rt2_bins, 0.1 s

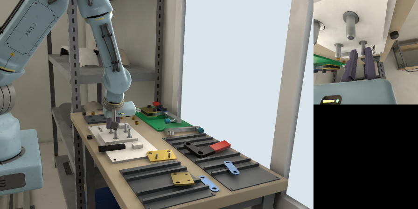R 416 32 40, 0 44 -90, -100 0 0, 18. Base. Camera 160 -897 352, 41 88 -24, 91 -42 3

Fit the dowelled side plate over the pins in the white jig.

0 131 119 134 126 128 126 192 128 128 128
